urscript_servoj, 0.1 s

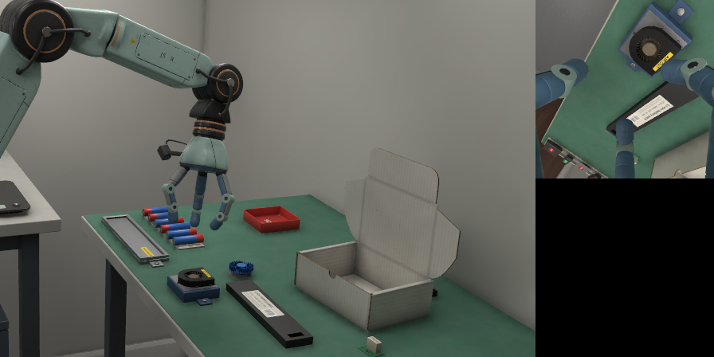R joints 17 12 91 -11 82 1, 376 -176 140, -32 -16 -93, 92 -28 -26, 68, tips 0 -42 147, 36 21 146, -36 21 146. Torso joints 152. Base. Camera -679 -1294 683, 71 64 -29, 68 -73 7
servoj([0.2993, 0.2032, 1.5833, -0.1972, 1.4302, 0.0181])
rq_move(134)
set_thumb([0.000, -0.042, 0.147])
set_index([0.036, 0.021, 0.146])
set_middle([-0.036, 0.021, 0.146])
set_torso([0.152])
set_base([0.000, 0.000, 0.0000])

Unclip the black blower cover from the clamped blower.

servoj([0.3506, 0.1883, 1.6370, -0.1006, 1.3397, 0.2515])
rq_move(133)
set_thumb([0.000, -0.042, 0.146])
set_index([0.036, 0.021, 0.147])
set_middle([-0.036, 0.021, 0.147])
set_base([0.000, 0.000, 0.0001])
